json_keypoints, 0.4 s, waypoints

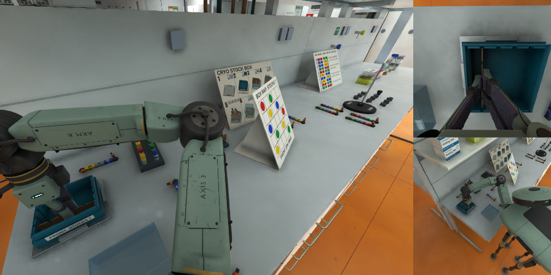R 589 222 47, 0 0 -100, 97 24 0, 1. Base. Camera 238 -32 452, 76 -30 -57, -36 -93 0
{"arm": {"points": [589.1, 222.2, 167.5, 579.3, 219.1, 47.5, 599.7, 224.2, 47.5]}, "base": [0.0, 0.0, 0.000]}

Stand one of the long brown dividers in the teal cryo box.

{"arm": {"points": [589.1, 222.1, 167.4, 572.0, 217.3, 47.4, 607.0, 226.1, 47.5]}}
